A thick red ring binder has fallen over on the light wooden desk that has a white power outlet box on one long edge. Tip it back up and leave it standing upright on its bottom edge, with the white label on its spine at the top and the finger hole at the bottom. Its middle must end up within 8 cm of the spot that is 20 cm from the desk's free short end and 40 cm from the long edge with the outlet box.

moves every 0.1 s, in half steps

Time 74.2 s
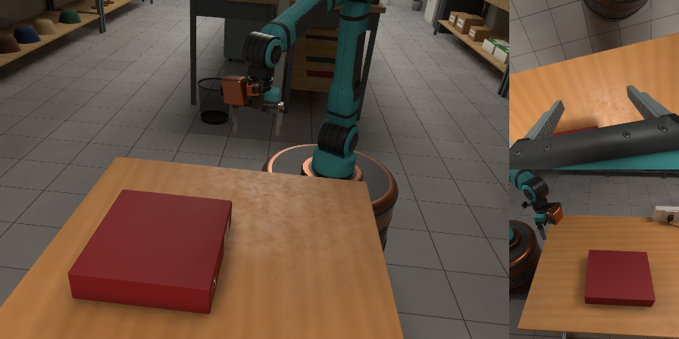C530 R511635539500600500600500490110

R502498502
R501500486496500500500
R500502464490500500500
R497506434484500503500
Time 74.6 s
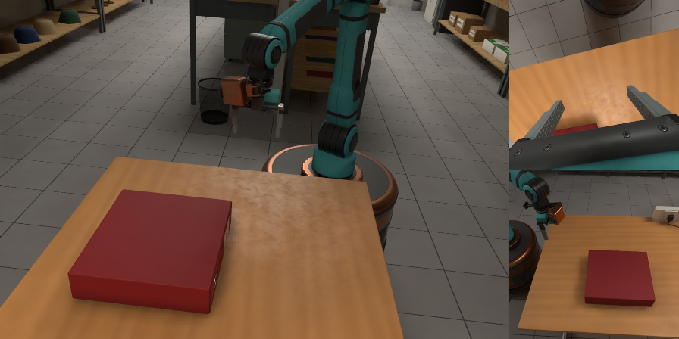C530 R511636535500600497600500490110

R494510410478500503500
R493512394474498503500
R493514388470498503500
R493514386470498503500
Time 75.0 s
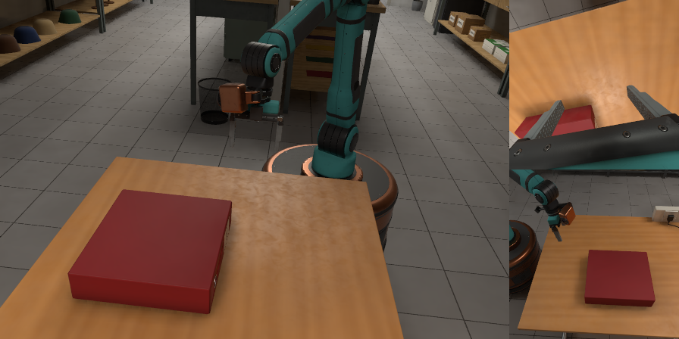C530 R509638517498598483600500491110

R493512386470500503500
R493510396472500503500
R496508410474500503500
R499504438482500501500
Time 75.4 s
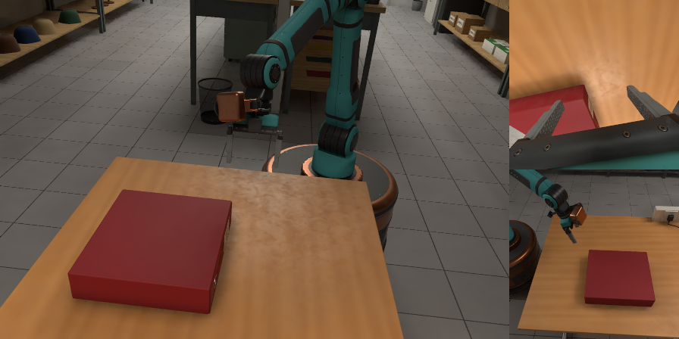C530 R508641500497595468600500491110

R501500468490500500500
hold
hold
hold
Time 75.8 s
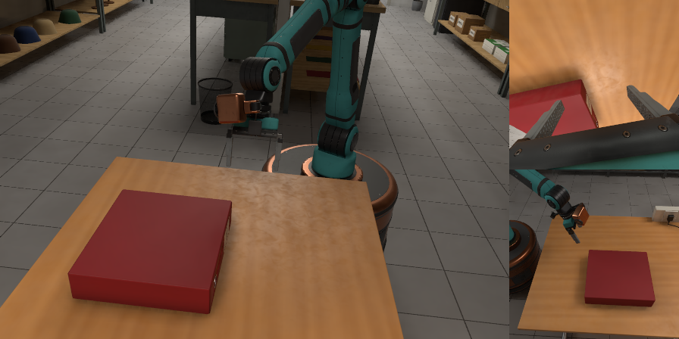C530 R508641497497594465600500491110

hold
hold
R502494502
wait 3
R500498500
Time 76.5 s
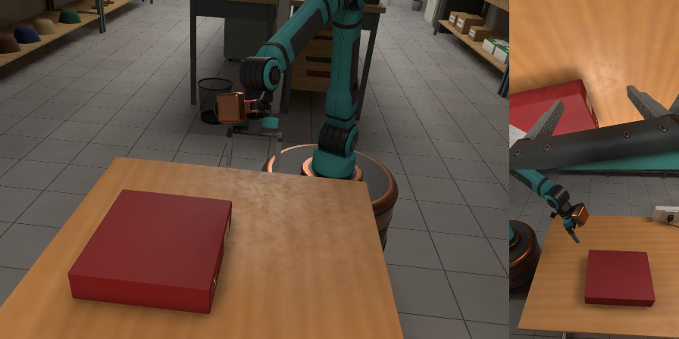C530 R508641497497594465600500491110

R483498483498500500500
R462500462496500500500
R435502435494500500500
R418504418492500502500
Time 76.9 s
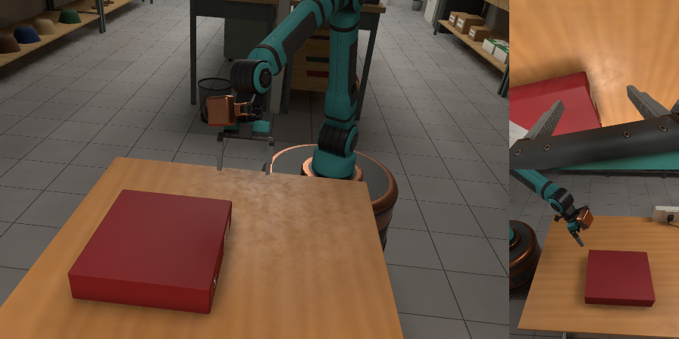C530 R501641490497593463600500491110

R408506406492500502500
R404506404492500502500
R404508404490500500500
R404510404488500501500
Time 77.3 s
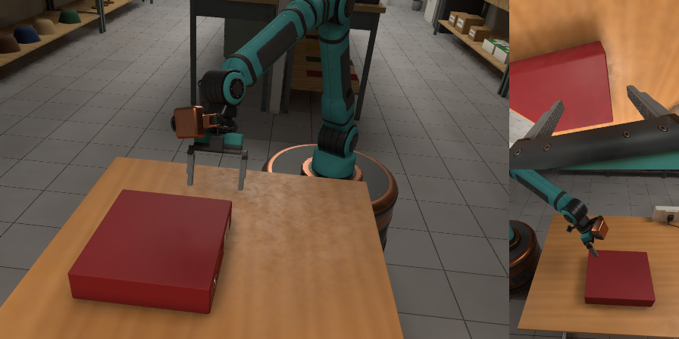C530 R484643473497591459600499491110

R406514404488500503500
R406516406486500503500
R416520414486502503500
R427522427486502503500
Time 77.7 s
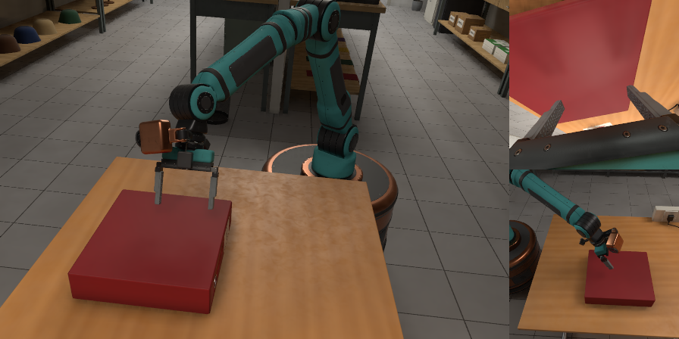C530 R468647457496588453600500491110

R449522446
R466520466
R483512481
hold
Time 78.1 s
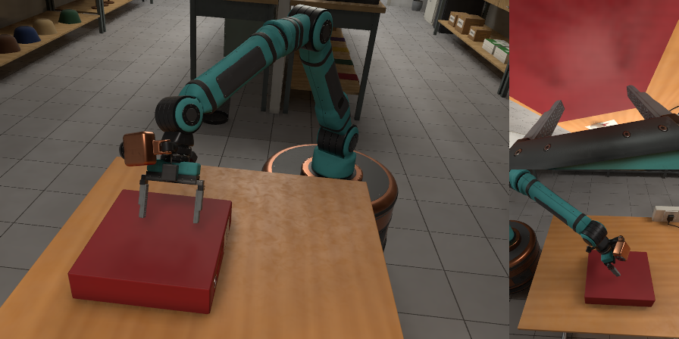C530 R462650450495587451600500491110

hold
hold
R502498502
R502506502
R502516502
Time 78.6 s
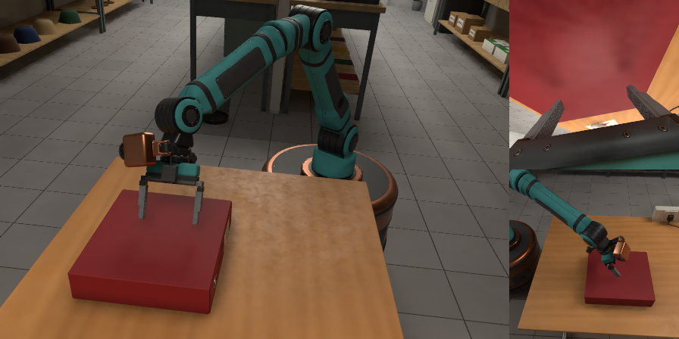C530 R462651450495587450600500490110

R502524502
R502526502
R502526502
R500526502
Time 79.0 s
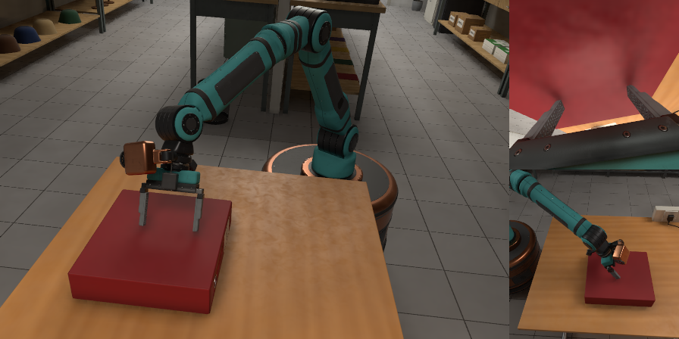C530 R462656450495587450600500490110

R500526502
R502526502
R502530502
hold
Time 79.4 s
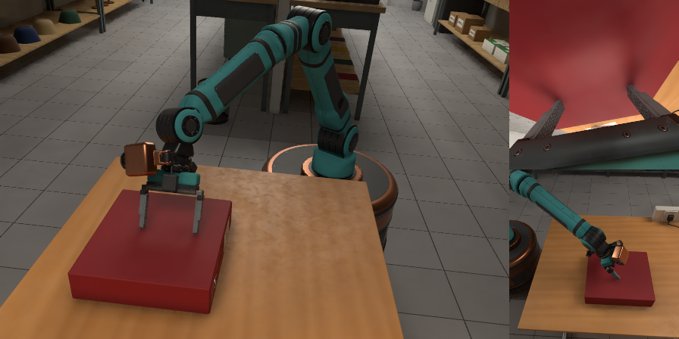C530 R462657450495586449600500490110

R504526508
R507522518504498500500
R516520537
R523520559506496500500
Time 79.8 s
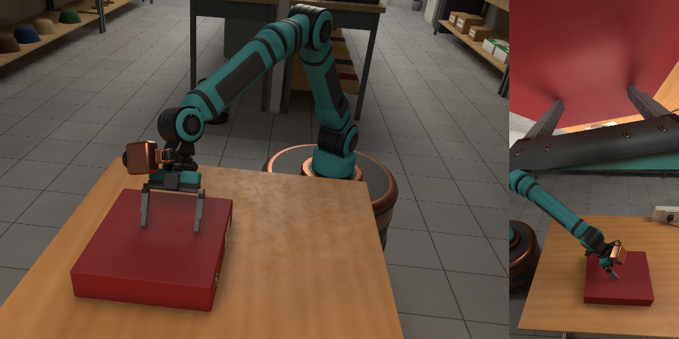C530 R463657453495585448600500491110

R532518579506496500500
R536518594506494500500
R541518608
R543516616506494500500
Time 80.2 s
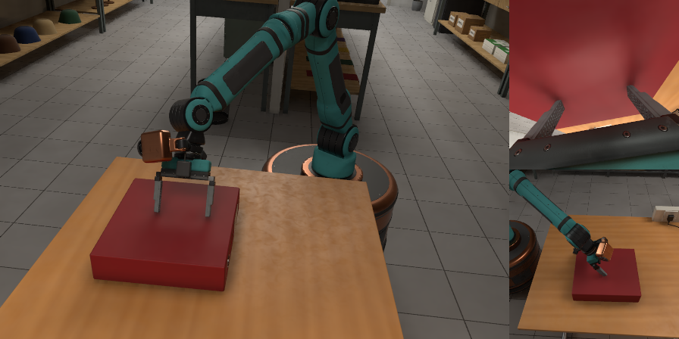C530 R468657468496585448600500493110

R548516620506494500500
R548518620506494500500
R548518620504494500500
R548518620504492500500
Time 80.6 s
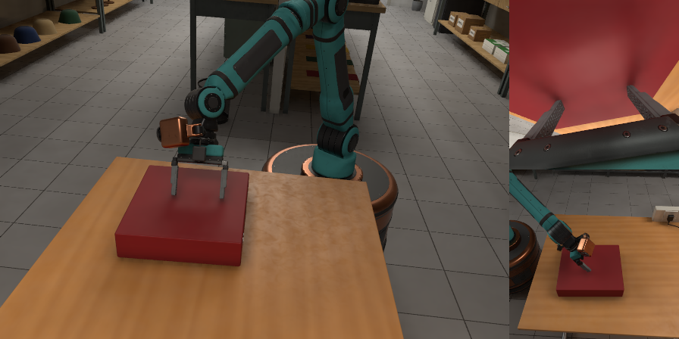C530 R476657487498585448600500496110

R548518622
R548516624506492500500
R548516622
R548516622506494500500
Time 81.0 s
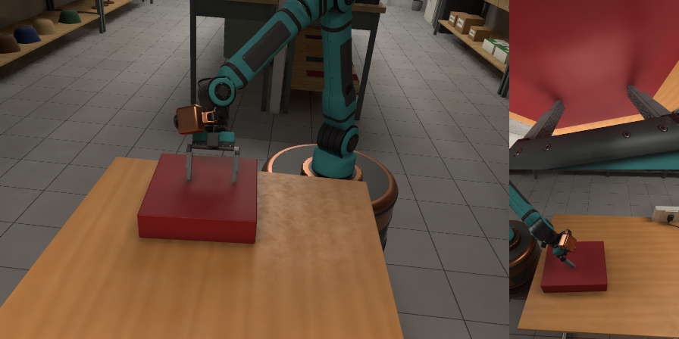C530 R483657507500585448600500499110

R548516620506494500500
R548516622506492500500
R548516622
R548516620506494500500
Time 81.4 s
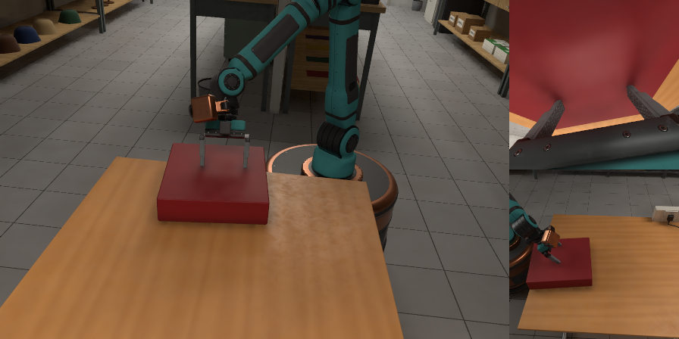C530 R490657527501585448600500502110

R545516610506494500500
R540516596504494500500
R531516575
R523516555
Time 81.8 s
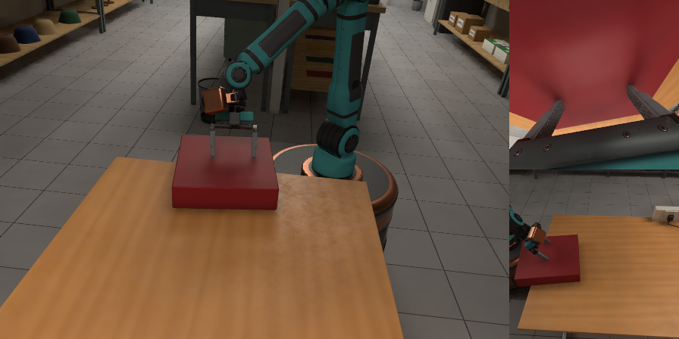C530 R495657542503585448600500505110

R514516533
R509516518506498500500
hold
hold
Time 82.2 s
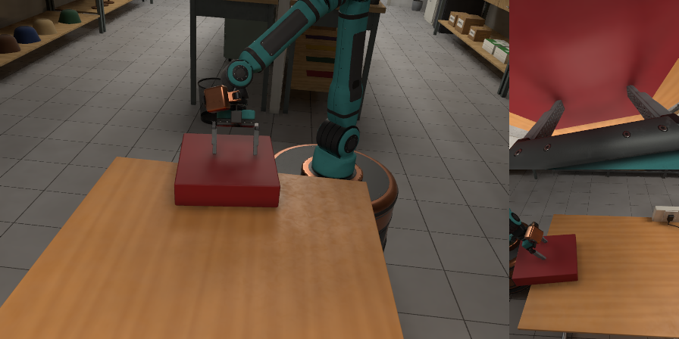C530 R496657544503586448600500505110

hold
R506500508
R506486508504500500500
R505470514500504492500
R503458516493510482500
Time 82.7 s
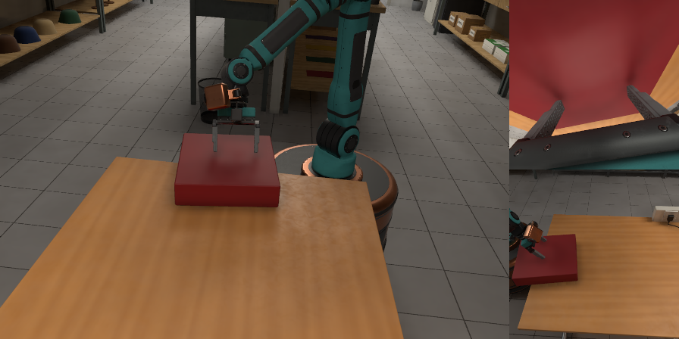C530 R497654545504586449600498504110

R501452526487514473500
R500450536485518469500
R498448546482518465500
R496450552480520465500
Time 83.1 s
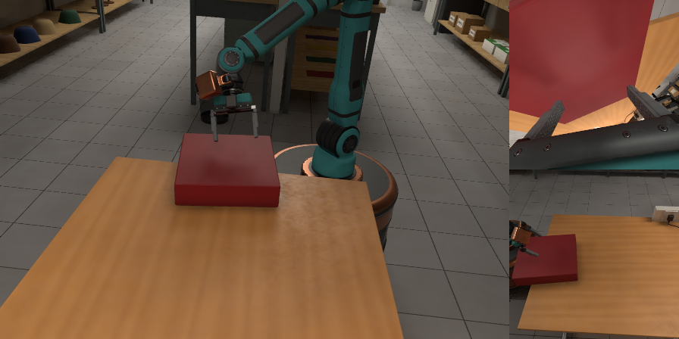C530 R496646551514579440598478495110

R495456556480520463500
R493462560480520463500
R493466562482520463500
R491472564482520465500
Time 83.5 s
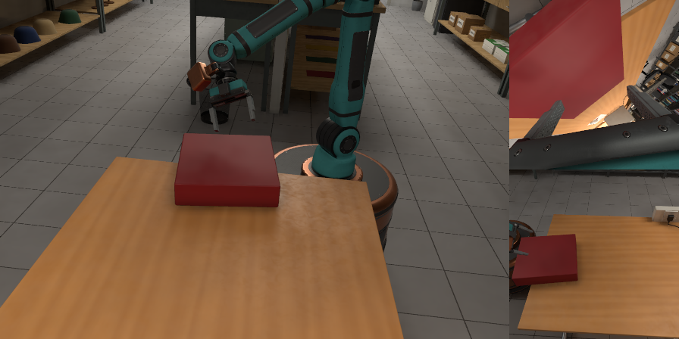C530 R495640562522567429589456487110

R491478564482520465500
R489484565482520465500
R489488563480520463500
R489494561480520463500
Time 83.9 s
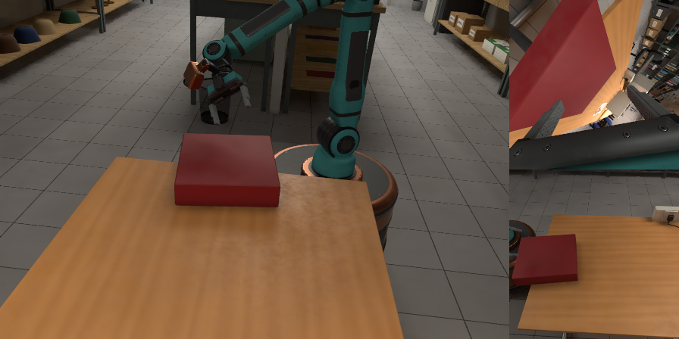C530 R492637572526554420575437482110

R491502556480520463500
R490508552482518465500
R490512548482518465500
R490518547482518465500
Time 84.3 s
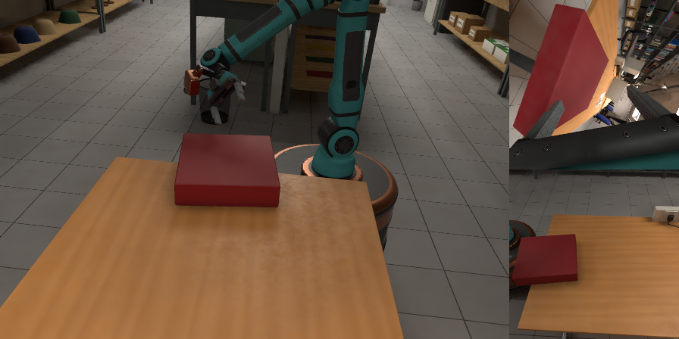C530 R490639581526538412558420483110

R490524541482520463500
R492530536482520463500
R491532528482520465500
R493538524480520465500
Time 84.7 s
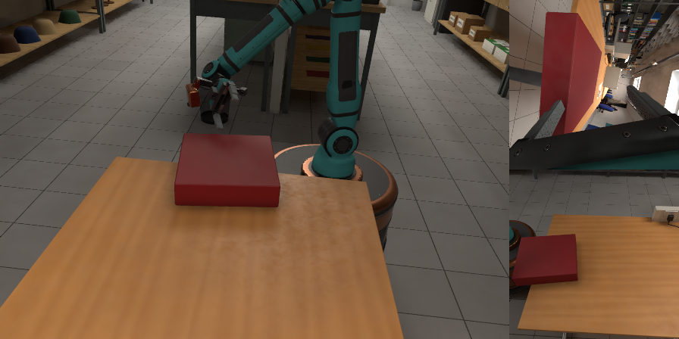C530 R488644587522523405536408486110

R493542518480520465500
R495546514480520463500
R494548508482520463500
R496550504482520465500
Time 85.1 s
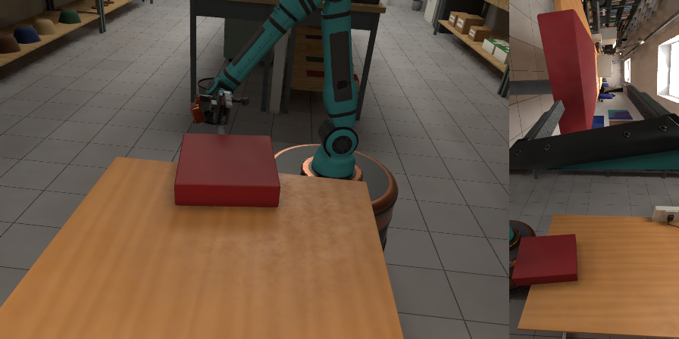C530 R487653589514508401513401494110

R498554498485516471500
R500558494489514476500
R499556488493508486500
R501548488
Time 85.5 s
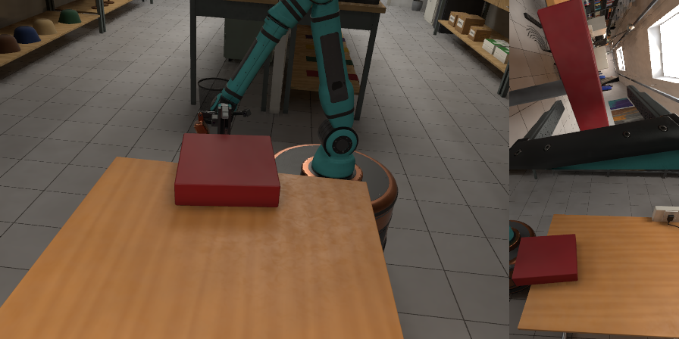C530 R487663588507500400500400500110

R502530492
R502514498
R502502500
hold
hold
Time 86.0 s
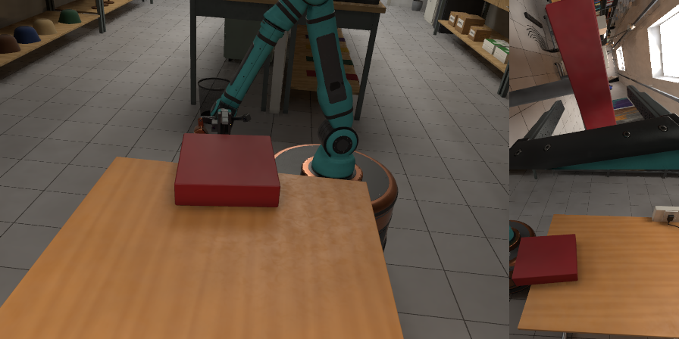C530 R487666587507500400500400500110

R501498482
R502500460
R503500434
R504500420
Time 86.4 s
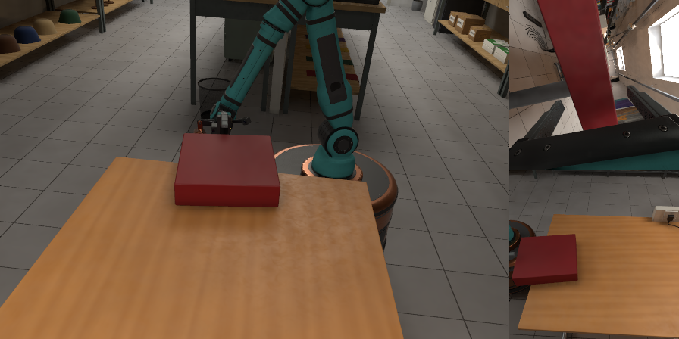C530 R487666579507500400500400500110

R506498418
R507498426
R506496446
R502496464
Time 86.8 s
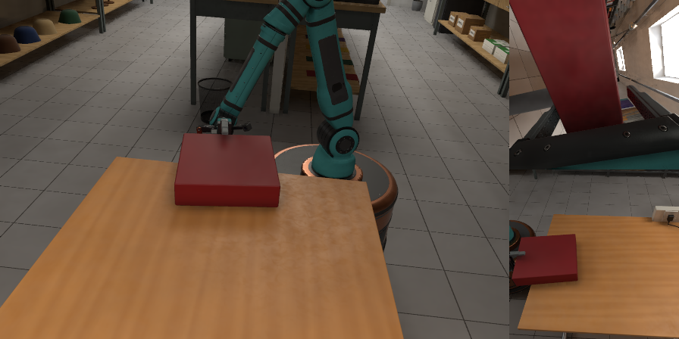C530 R488666567507500400500400500110

R501496482
hold
R502498500
R502498502500500500460
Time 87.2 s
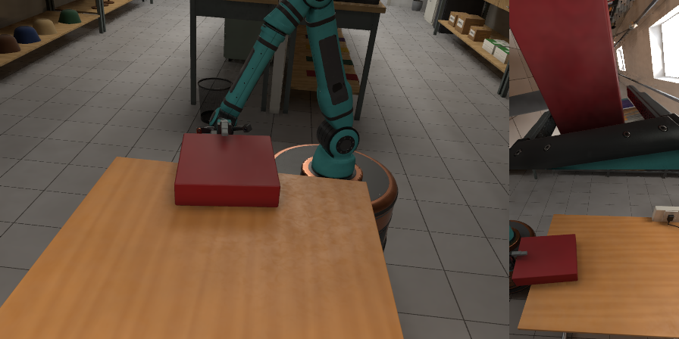C530 R487666565507500400500400500110

R502498502500500500460
R502498502500500500460
R502498502500500500460
R502494502498500500490
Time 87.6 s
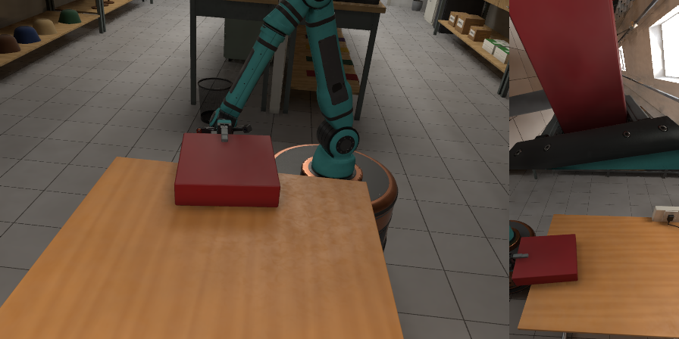C530 R488667565507500400500400500072

R502494502500500500490
R502490500500500500490
R502478500506500500500
R502462496512500501500
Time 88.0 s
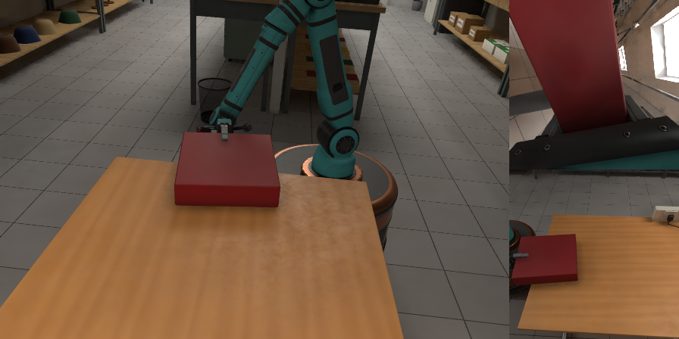C530 R487665565507503400500400497072

R502438490520500501500
R503418484528500503500
R503404476534500502500
R505396468536500504500
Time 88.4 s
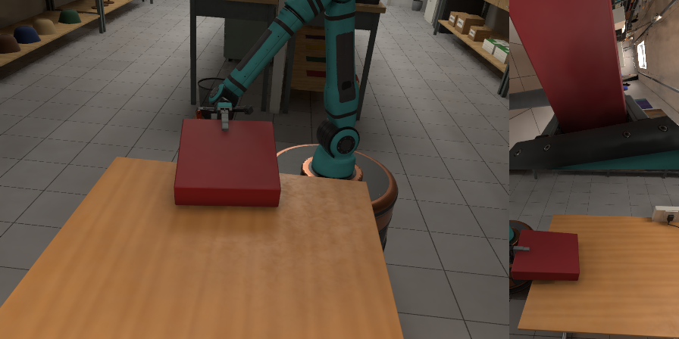C530 R488653562507523403500403477072

R504394462538502504500
R504394456536502506500
R504398450536502506500
R505402444536500506500
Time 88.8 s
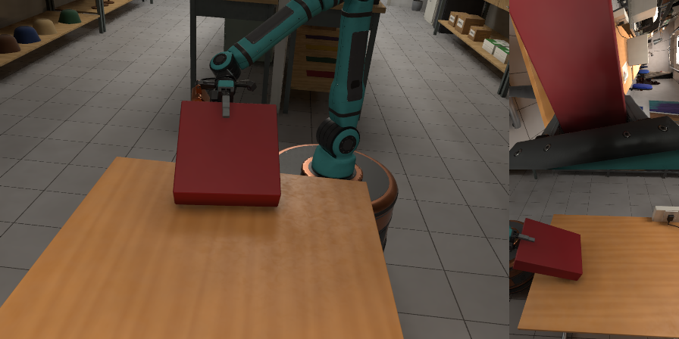C530 R488637554506550414502413450072

R505406438536500504500
R507410432534498504500
R507412428532498505500
R508416422530498505500
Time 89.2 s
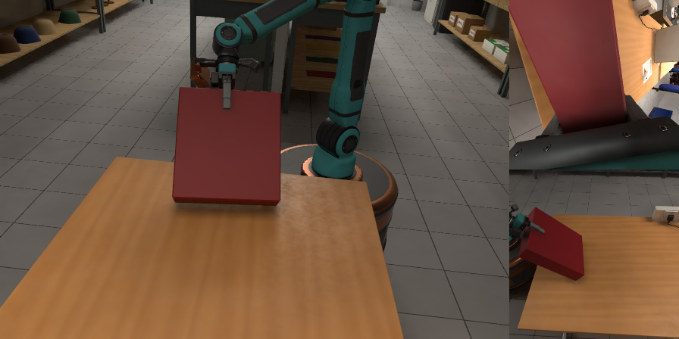C530 R489623542504573432504432427072

R508424418530498503500
R510430411530500501500
R514440407530498501500
R516446405530500501500
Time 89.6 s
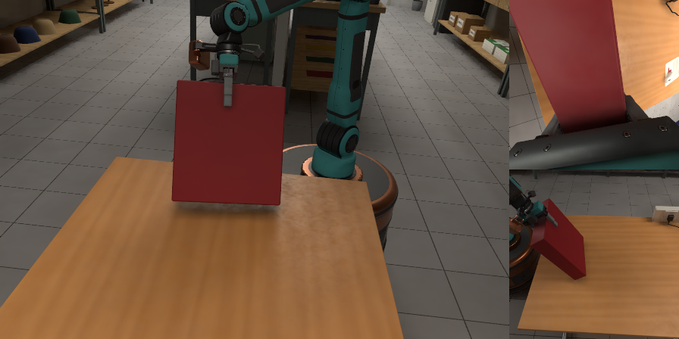C530 R490613527502589454506454411072

R520456411530498501500
R522464421532500501500
R523472433534498500500
R521478439532500501500
